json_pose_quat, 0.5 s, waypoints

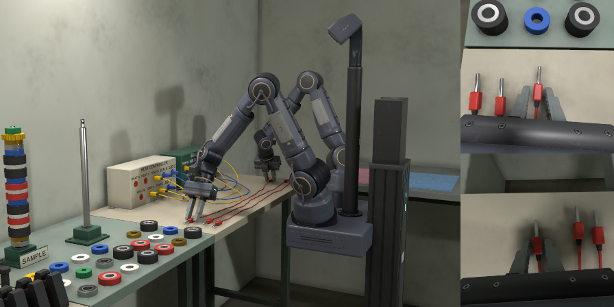R 414 -312 16, 4 -50 -86, -100 -8 0, 23. L 408 396 16, 4 50 -86, 100 -9 0, 24. Base. Camera -506 1948 526, 44 -88 -16, -90 -45 0
{"right": {"position": [0.414, -0.312, 0.016], "rotation": [0.176, 0.710, -0.654, 0.193], "gripper": 0.023}, "left": {"position": [0.408, 0.396, 0.016], "rotation": [0.176, -0.712, -0.653, -0.191], "gripper": 0.024}, "base": [0.000, 0.000, 0.000]}

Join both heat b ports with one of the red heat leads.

{"right": {"position": [0.414, -0.312, 0.017], "rotation": [0.175, 0.710, -0.654, 0.193], "gripper": 0.000}, "left": {"position": [0.408, 0.396, 0.017], "gripper": 0.000}}
